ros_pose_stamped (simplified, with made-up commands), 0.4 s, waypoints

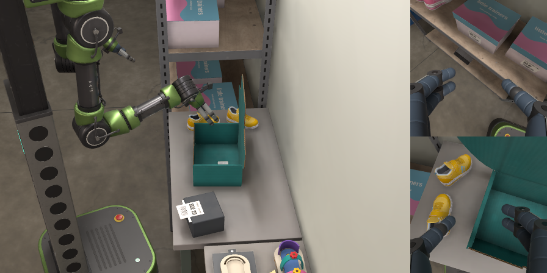R 497 -132 154, 52 -4 -85, -2 -100 3, 70, tips 0 -44 145, 12 43 147, -12 43 147. L 369 490 87, 62 16 -77, 26 -97 0, 70, tips 0 44 146, 12 -43 147, -12 -43 147. Base. Camera -181 -1601 1438, 31 69 -65, 91 -41 0
right_pose: {position: {x: 0.4970, y: -0.1324, z: 0.1537}, orientation: {x: 0.963, y: -0.005, z: 0.269, w: 0.018}}
right_gripper: {position: 0.0699}
right_thumb: {thumb_x: 0.0000, thumb_y: -0.0442, thumb_z: 0.1454}
right_index: {index_x: 0.0115, index_y: 0.0425, index_z: 0.1466}
right_middle: {middle_x: -0.0115, middle_y: 0.0430, middle_z: 0.1469}
left_pose: {position: {x: 0.3694, y: 0.4901, z: 0.0875}, orientation: {x: -0.933, y: -0.122, z: -0.337, w: 0.044}}
left_gripper: {position: 0.0697}
left_thumb: {thumb_x: 0.0000, thumb_y: 0.0441, thumb_z: 0.1457}
left_index: {index_x: 0.0115, index_y: -0.0427, index_z: 0.1465}
left_middle: {middle_x: -0.0115, middle_y: -0.0427, middle_z: 0.1465}
base: {forward: 0.0000, left: 0.0000, turn_left: 0.000}

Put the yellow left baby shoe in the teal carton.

right_pose: {position: {x: 0.5049, y: -0.0471, z: 0.1263}, orientation: {x: 0.954, y: -0.012, z: 0.298, w: 0.017}}
right_gripper: {position: 0.0701}
right_thumb: {thumb_x: 0.0000, thumb_y: -0.0445, thumb_z: 0.1456}
right_index: {index_x: 0.0115, index_y: 0.0426, index_z: 0.1466}
right_middle: {middle_x: -0.0115, middle_y: 0.0433, middle_z: 0.1469}
left_pose: {position: {x: 0.3694, y: 0.4899, z: 0.0875}, orientation: {x: -0.933, y: -0.121, z: -0.337, w: 0.045}}
left_gripper: {position: 0.0707}
left_thumb: {thumb_x: 0.0000, thumb_y: 0.0444, thumb_z: 0.1457}
left_index: {index_x: 0.0115, index_y: -0.0434, index_z: 0.1465}
left_middle: {middle_x: -0.0115, middle_y: -0.0434, middle_z: 0.1465}
base: {forward: 0.0001, left: 0.0001, turn_left: 0.000}
